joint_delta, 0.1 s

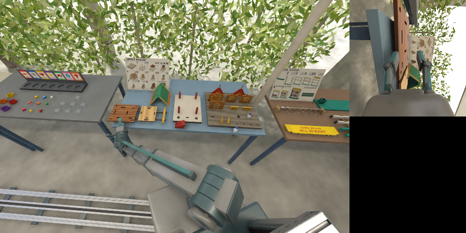R joints -35 60 112 117 -112 -42 35, 761 326 33, 98 -7 -16, 16 -1 99, 44. Torso joints 707. Base. Camera 25 144 909, 58 -21 -79, -34 -94 0

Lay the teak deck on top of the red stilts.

R501489505505489497515500 B500500500
